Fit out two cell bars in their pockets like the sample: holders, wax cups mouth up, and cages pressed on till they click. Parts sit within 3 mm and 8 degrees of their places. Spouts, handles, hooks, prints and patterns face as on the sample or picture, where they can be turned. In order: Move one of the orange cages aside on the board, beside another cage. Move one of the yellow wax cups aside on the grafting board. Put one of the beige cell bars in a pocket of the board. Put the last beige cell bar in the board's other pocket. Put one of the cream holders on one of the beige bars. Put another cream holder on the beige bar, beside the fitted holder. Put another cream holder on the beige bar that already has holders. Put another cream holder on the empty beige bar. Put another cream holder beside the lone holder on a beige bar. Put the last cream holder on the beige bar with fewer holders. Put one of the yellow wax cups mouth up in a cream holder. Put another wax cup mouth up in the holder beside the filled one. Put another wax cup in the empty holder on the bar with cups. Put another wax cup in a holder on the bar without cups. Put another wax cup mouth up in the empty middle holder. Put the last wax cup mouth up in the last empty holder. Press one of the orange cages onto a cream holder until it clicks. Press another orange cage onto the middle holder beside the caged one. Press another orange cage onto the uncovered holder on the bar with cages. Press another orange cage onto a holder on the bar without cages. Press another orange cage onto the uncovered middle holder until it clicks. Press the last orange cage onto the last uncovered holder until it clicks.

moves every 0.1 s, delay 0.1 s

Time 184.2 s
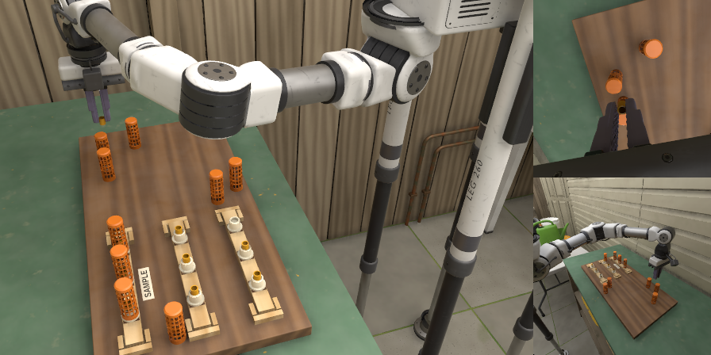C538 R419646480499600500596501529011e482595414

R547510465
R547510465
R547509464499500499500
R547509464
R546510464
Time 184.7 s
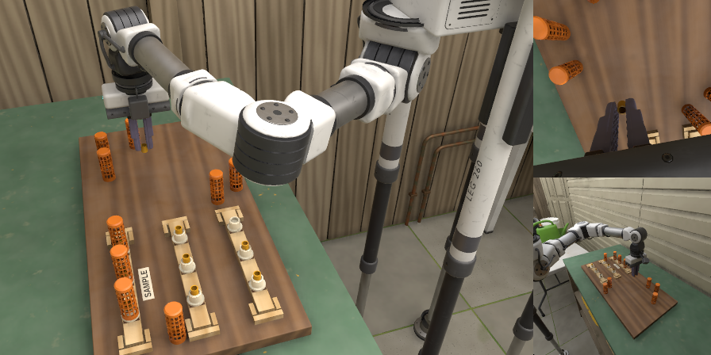C538 R442649462499600500596501529011e502599394

R546510465
R546509465
R547509465
R546509464e563513483
R545510465
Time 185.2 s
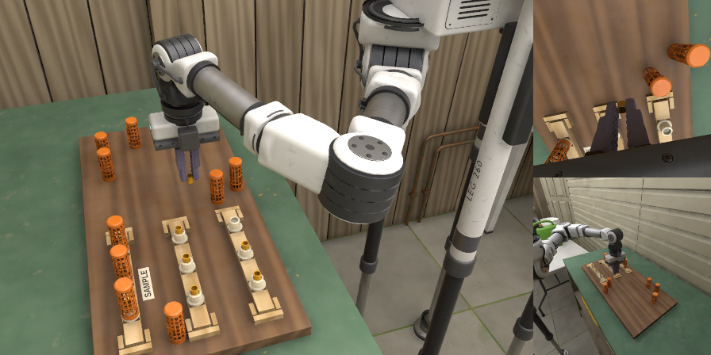C538 R465654444499600500596501529011e530602380

R542511468
R532513476500499499500
R520512485
R509508493500500499500
hold
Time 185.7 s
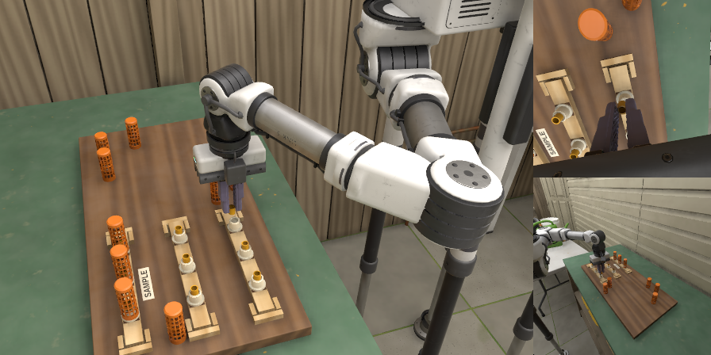C538 R483659430499600500595501530011e557608377

hold
hold
R499504499
R498507499
R498510499
R499509500
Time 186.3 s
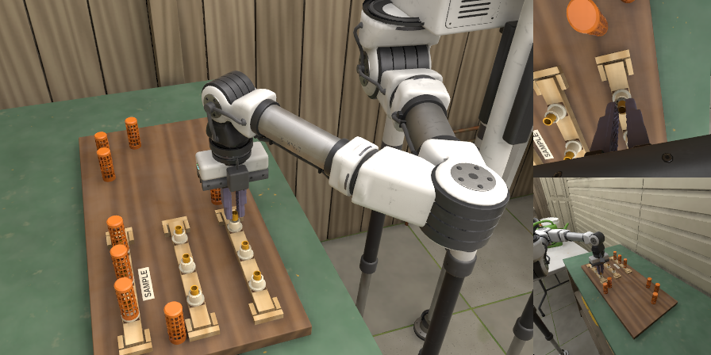C538 R484661429499600500596501530011e558609377

R500506500
hold
R500503500
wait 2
R500501500500500500516
R500500501
hold
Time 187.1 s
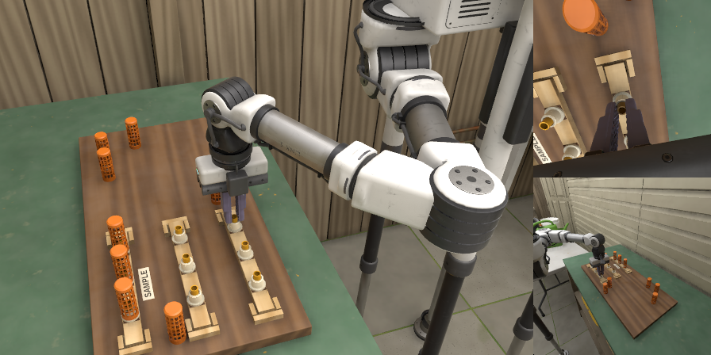C538 R484663429499600500596501530011e558610377

hold
hold
hold
hold
hold
R499491499
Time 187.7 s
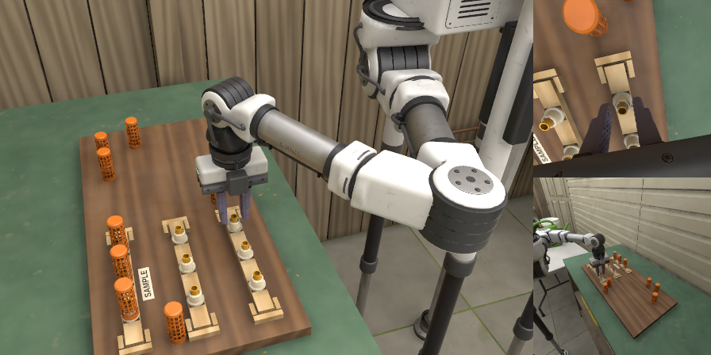C538 R484663430499600500596501530027e558610377

R498482495500500500514
R494474483
R490472469
R485479456
R483489449
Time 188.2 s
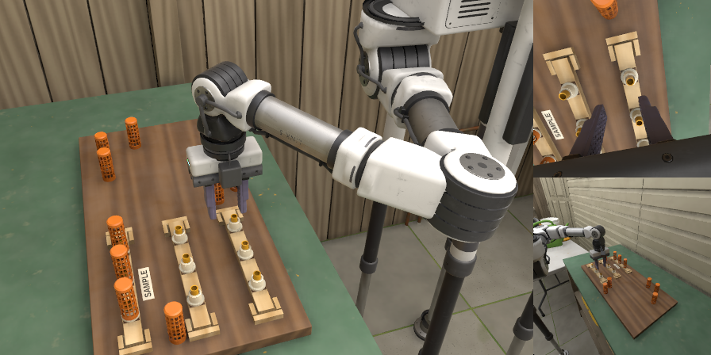C538 R481653421499600500596501530041e559605377

R482496445
R482497444
R482497445
R481497446
R481498447
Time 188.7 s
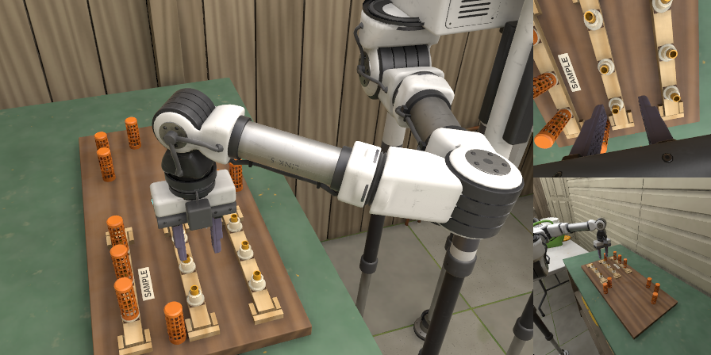C538 R472651394500600500596500530041e561604377

R483500450e487502500
R487504462
R492508476
R496505489
R499503496
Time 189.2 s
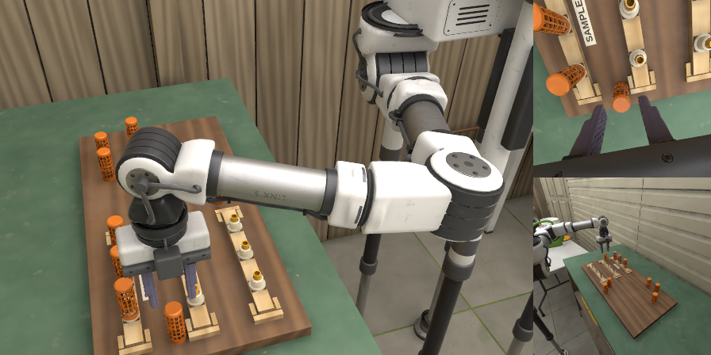C538 R465652374500600500596500530041e555605377

hold
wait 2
R500509501
R500517500
R500522500
R500520500500500500476
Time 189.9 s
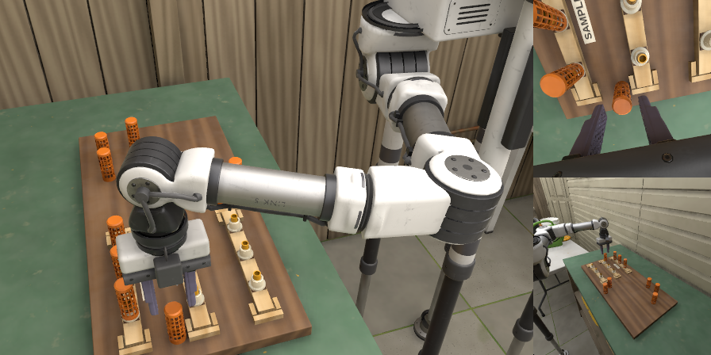C538 R465656374500600499596500530041e555607377

R500513500
R500506500
hold
hold
hold
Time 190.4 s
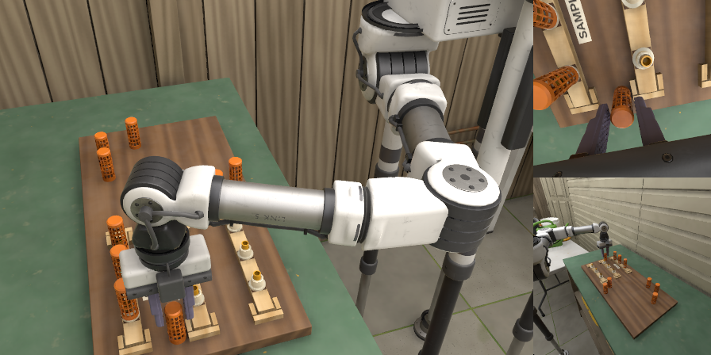C538 R465662374500600499596500530025e556610377

hold
hold
R500491500500500500490
R500481501
R501465505
R503458511
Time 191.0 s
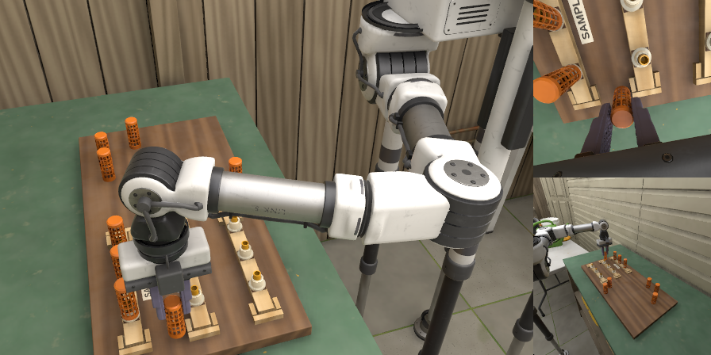C538 R465655375500600499595500530024e556606377

R509468525
R514486536e512479503
R513503533e514486502
R508510521e508494501
R503510510
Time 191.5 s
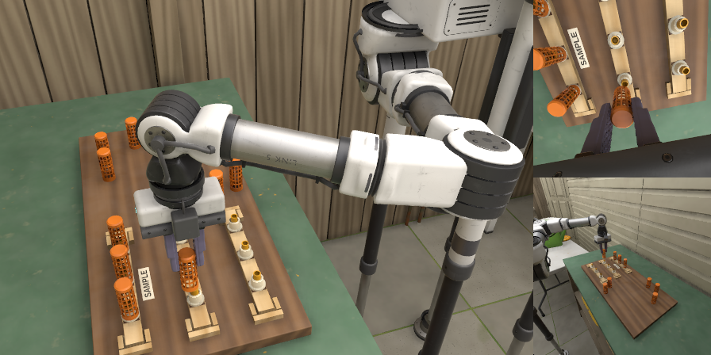C538 R470647387500600499596501530024e559598378

hold
hold
hold
hold
R500507499
R501513499
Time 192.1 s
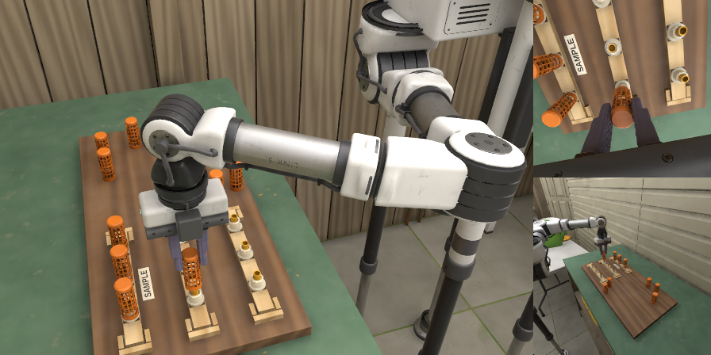C538 R470650388500600500596500530024e560599378

R501515499
R500513500
R500515500
R500516500
R500516500
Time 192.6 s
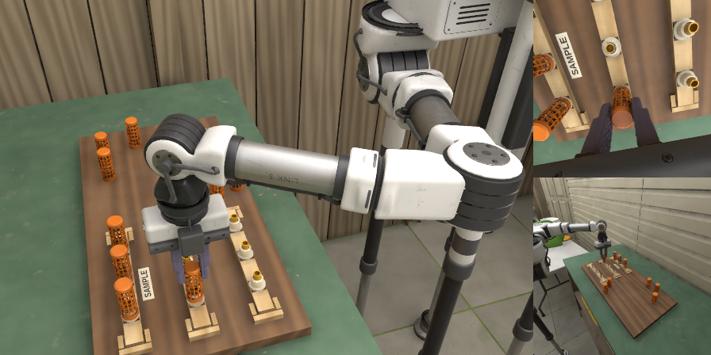C538 R471656388500600500596500530024e561602377

R500518500
R500519500
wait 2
R500511500
R500504501501500499517
R500502501
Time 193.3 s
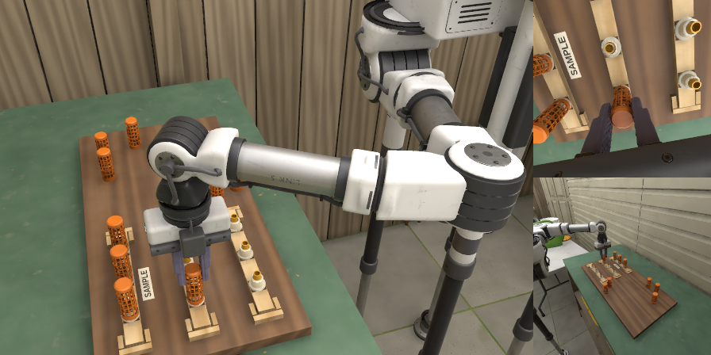C538 R471657388499600499596501530024e561603377

R500500501
hold
hold
hold
hold
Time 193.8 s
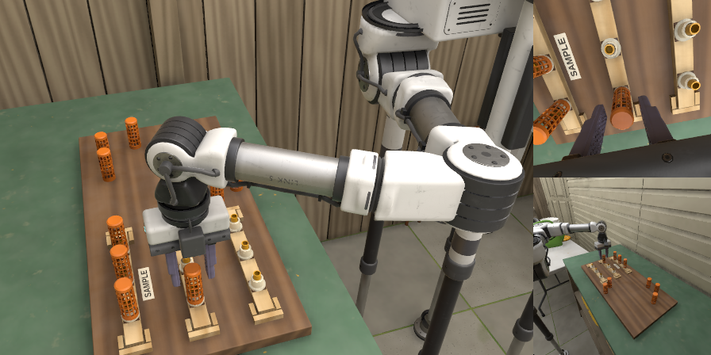C538 R471657389500600500596500530041e561602377

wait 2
R500492500
R500481501
R501468508
R501462518
R502471535
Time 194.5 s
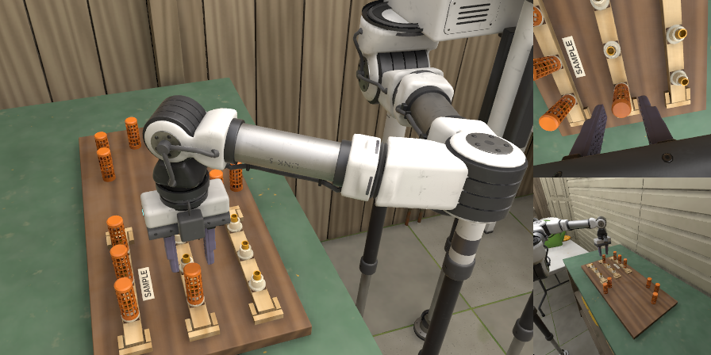C538 R471648390500600500595500530041e561599378

R502487548
R503501556
R503507557
R503509557
R503509557
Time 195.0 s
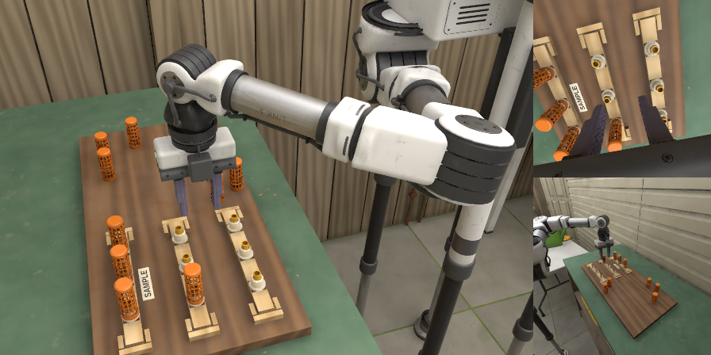C538 R472644418499600499595501530041e553592379

R503509557
R504509557e467499503
R503510555
R503511551
R502512538
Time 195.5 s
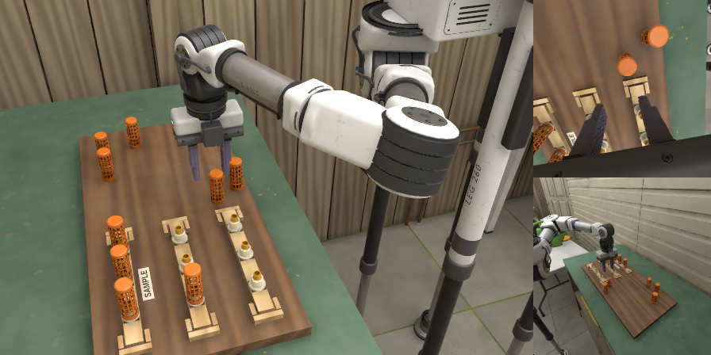C538 R474648444500600499596501530041e540591380

R501512523
R500508510
hold
hold
hold
hold
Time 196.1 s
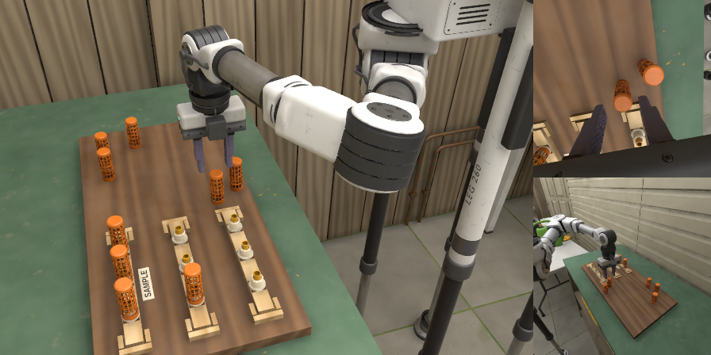C538 R474652453499600500596500530041e531591382

R500509500
R501518499
R501522500
R500519500500500500476
R499512500
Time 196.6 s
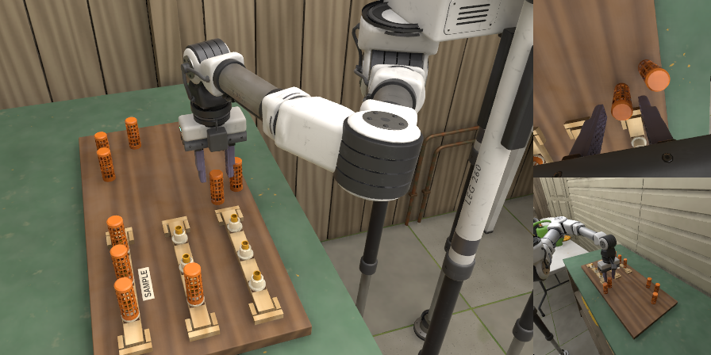C538 R474659453500600500596500529041e531594381

R500506499
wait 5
R500500500500500500490
hold
hold
R499491499
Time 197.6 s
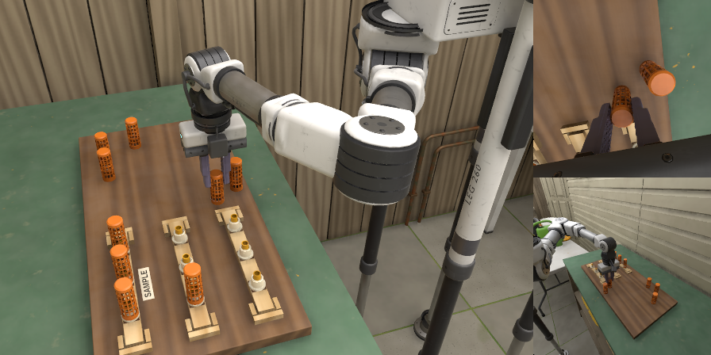C538 R474661452500600500596500529025e531595381

R499482495
R496474481
R494472466
R491478453
R490487446
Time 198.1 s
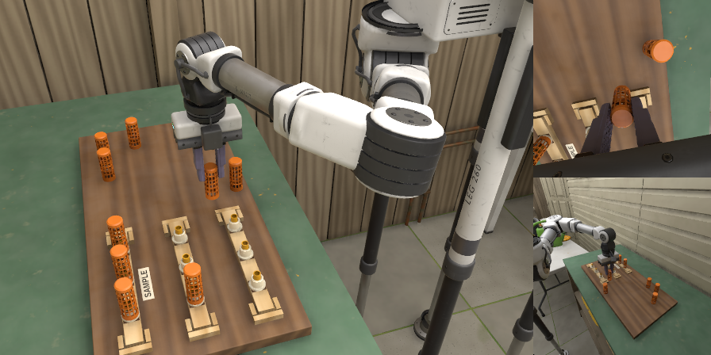C538 R472651443499600500596500529024e537592380

R489493443
R489494443
R489495444
R490497447
R493502459
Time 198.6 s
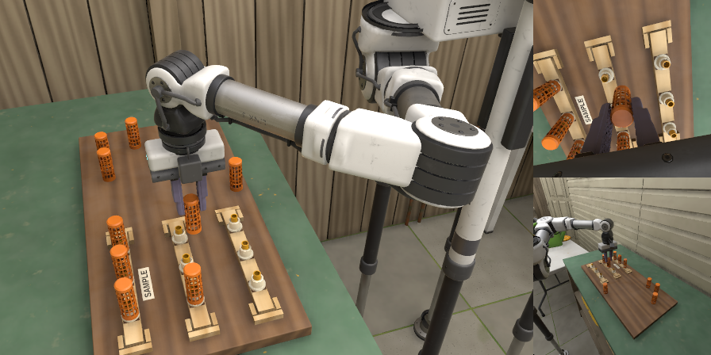C538 R467647415500600500596500530024e550594378

R495506474
R498506488
hold
R500500500
hold
hold
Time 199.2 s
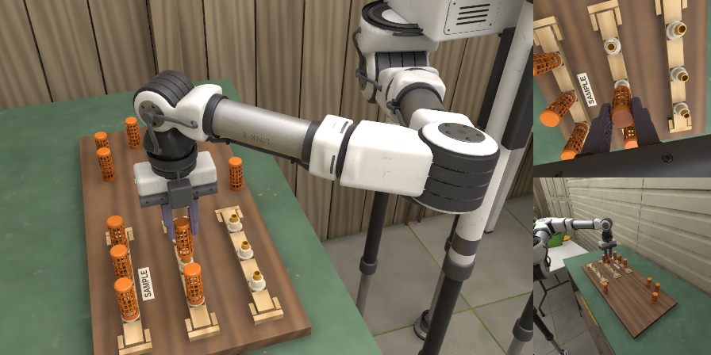C538 R465649405500600500596500530024e552595378

R500506500
R500512500
R500515500
R500514500
R500514500
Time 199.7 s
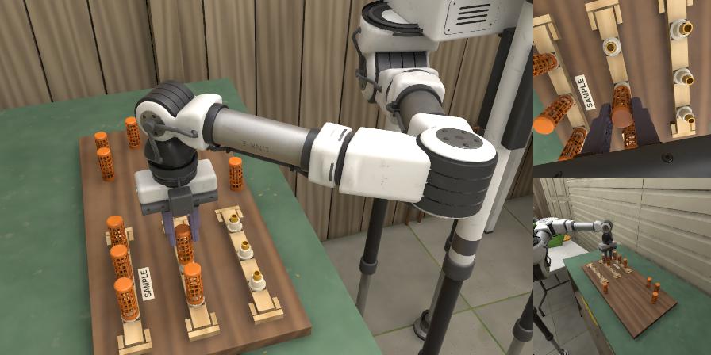C538 R465653405500600500596500530025e552597378

R500516500
R500517500
R500518500
R500519500
hold
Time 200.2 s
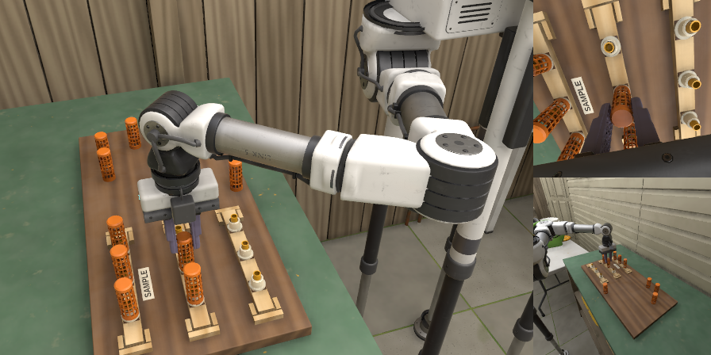C538 R465657405499600499596501530024e552599377

hold
R500510500
R500504501501500499517
R500502501
R500500501
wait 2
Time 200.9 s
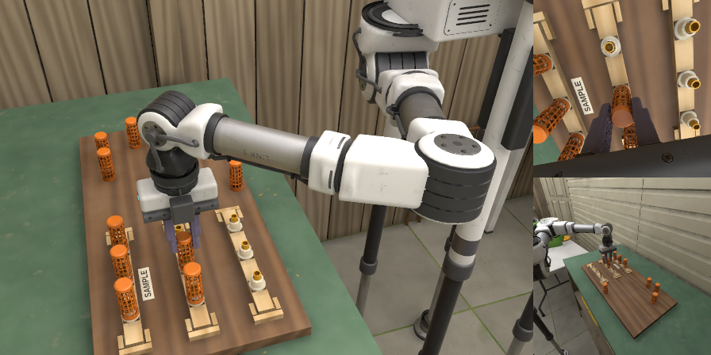C538 R465657405500600500596500530029e552599378

hold
hold
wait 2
R500492500
R500483501
R502469506
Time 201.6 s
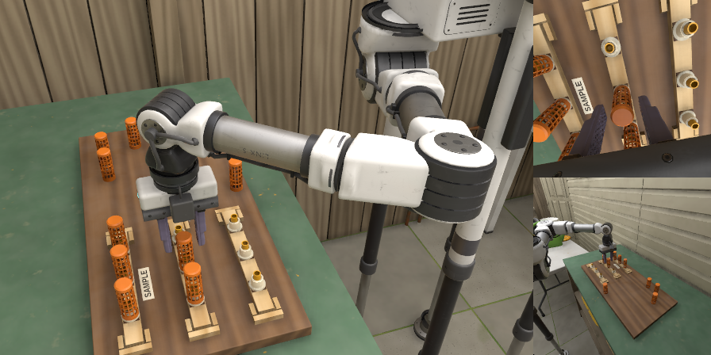C538 R465655405500600500596500530041e552598378

R504463514
R509470529
R513485542
R515499550
R515506552e488498501
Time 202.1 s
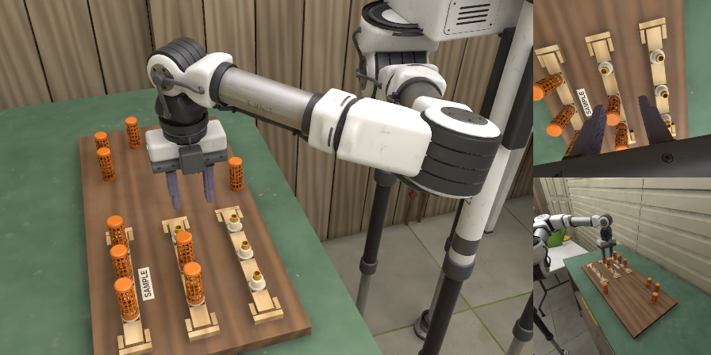C538 R469642418500600500596500530041e551591379

R516509553e484500501
R516509553
R516509553
R516509552
R515510550
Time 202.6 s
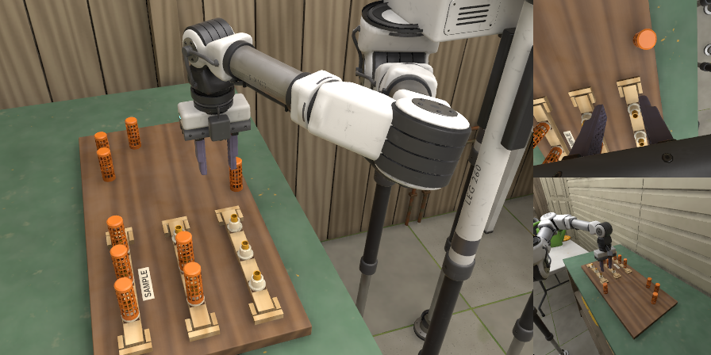C538 R477646445499600500596501530041e543589380

R514512545
R510513534
R507512521
R503508509
R501503503
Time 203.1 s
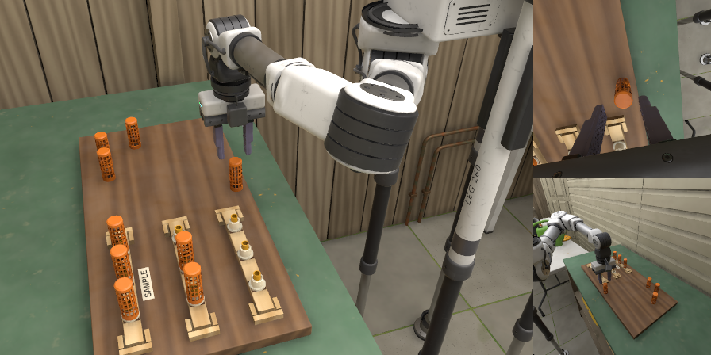C538 R483652463500600500596500529041e528586384

hold
hold
R500508499
R500517499
R500521499
R500519500500500500476
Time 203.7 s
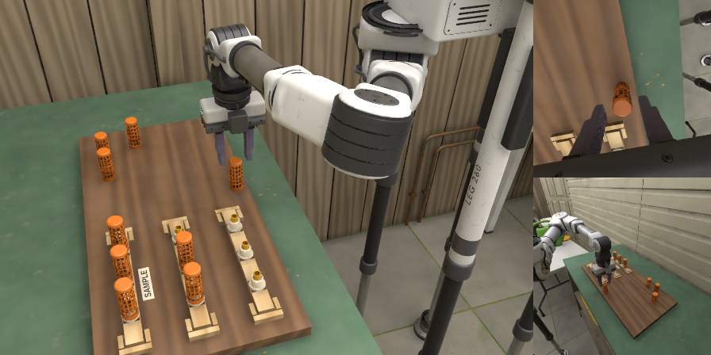C538 R483657463500600500596500529041e527588384

R500513500
R500506500
hold
R500500500
hold
hold
